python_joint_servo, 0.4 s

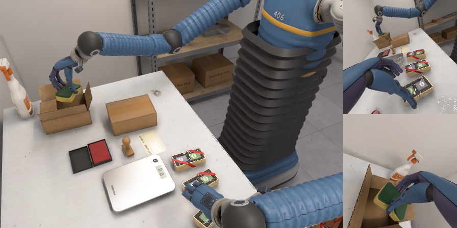R joints 58 7 -31 67 -4 -87 56, 999 -143 914, 15 -2 -99, 82 -56 13, 49, tips 16 9 144, 23 73 142, 6 74 142, -11 69 138. L joints 48 57 -40 75 111 -88 -53, 708 513 853, -28 -21 -94, -40 91 -8, 82, tips 15 7 141, 23 -90 142, 6 -90 142, -10 -91 137. Torso joints 369. Camera 975 822 1555, -31 -68 -67, -91 41 0
right.servo_j([1.013, 0.122, -0.540, 1.178, -0.078, -1.516, 0.979])
right.gripper.move(0.049)
right.move_thumb(0.016, 0.009, 0.144)
right.move_index(0.023, 0.073, 0.142)
right.move_middle(0.006, 0.074, 0.142)
right.move_ring(-0.011, 0.069, 0.138)
left.servo_j([0.845, 0.995, -0.692, 1.304, 1.934, -1.531, -0.920])
left.gripper.move(0.082)
left.move_thumb(0.015, 0.007, 0.141)
left.move_index(0.023, -0.090, 0.142)
left.move_middle(0.006, -0.090, 0.142)
left.move_ring(-0.010, -0.091, 0.137)
torso.move(0.369)

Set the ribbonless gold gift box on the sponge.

right.servo_j([0.952, 0.123, -0.562, 1.133, -0.105, -1.418, 1.040])
right.gripper.move(0.034)
right.move_thumb(0.015, 0.012, 0.144)
right.move_index(0.023, 0.071, 0.142)
right.move_middle(0.006, 0.072, 0.142)
right.move_ring(-0.010, 0.067, 0.138)
left.servo_j([0.841, 1.002, -0.712, 1.309, 1.944, -1.512, -0.929])
left.move_ring(-0.010, -0.090, 0.137)
torso.move(0.370)
